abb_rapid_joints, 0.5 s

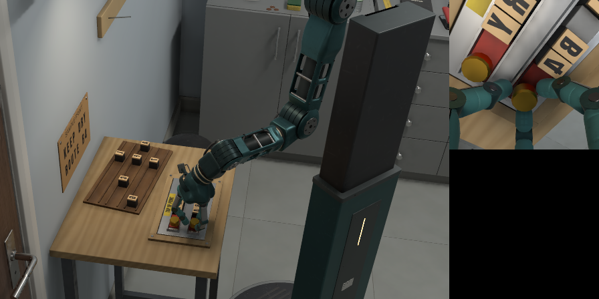R joints -93 2 93 -28 -66 -133, 107 367 40, 0 0 -100, -63 -78 0, 28, tips 0 -23 152, 20 12 152, -18 10 153. Torso joints 837. Base. Camera -946 1174 1239, 62 -53 -58, -61 -79 7
MoveAbsJ [-93.3,2.3,93.0,-28.2,-66.3,-133.2], vmax, fine, tool0;
g_MoveTo 27.7;
Set_thumb [0.0,-22.9,152.2];
Set_index [20.1,11.6,152.1];
Set_middle [-17.7,10.2,152.8];
Set_torso [836.9];
Set_base [0.0,0.0,0.0];

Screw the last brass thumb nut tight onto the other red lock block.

MoveAbsJ [-96.8,11.3,81.4,-39.9,-93.8,-89.6], vmax, fine, tool0;
g_MoveTo 6.2;
Set_thumb [0.0,-13.8,148.2];
Set_index [9.8,5.1,147.3];
Set_middle [-7.8,4.7,146.5];
